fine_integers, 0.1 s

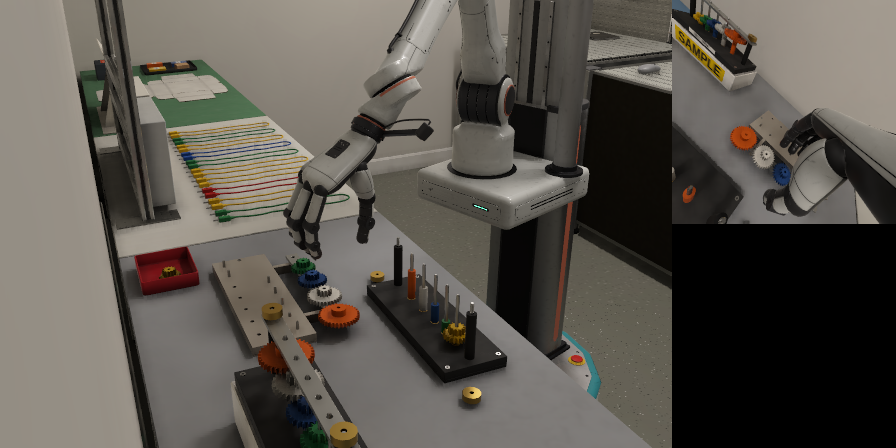R 664 177 919, 2 0 -100, 99 -11 2, 81, tips 21 15 177, 30 118 178, 5 116 178, -17 117 172, -38 118 157. Base. Camera 1369 1073 1452, -56 -72 -40, -78 63 -3
66405,17669,91933,23378,20850,225,8090,2136,1493,17683,2970,11808,17819,549,11618,17799,-1732,11683,17242,-3799,11840,15730,0,0,0

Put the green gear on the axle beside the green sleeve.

66643,14721,90729,23906,20045,212,7320,2136,1893,17682,2970,11308,17819,549,11218,17799,-1734,11333,17242,-3900,12840,15430,-8,-10,-3
